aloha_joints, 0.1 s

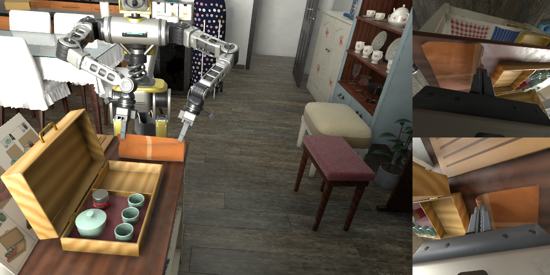R joints 85 7 -110 77 -110 71 -5, 514 -13 99, 30 -11 -95, -94 11 -31, 2. L joints 78 50 -99 84 -85 47 -71, 538 223 104, 26 -35 -90, 94 -12 32, 2. Torso joints 478. Base. Camera 1645 204 726, -87 10 -48, 8 100 6
[1.364, 0.877, -1.727, 1.465, -1.481, 0.821, -1.234, 0.02, 1.485, 0.115, -1.913, 1.339, -1.917, 1.238, -0.086, 0.02, 0.478, 0.000, 0.000, 0.000]

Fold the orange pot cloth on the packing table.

[1.370, 0.976, -1.795, 1.614, -1.579, 0.727, -1.138, 0.00, 1.498, 0.118, -1.967, 1.471, -1.990, 1.248, 0.081, 0.00, 0.476, 0.000, 0.000, 0.000]
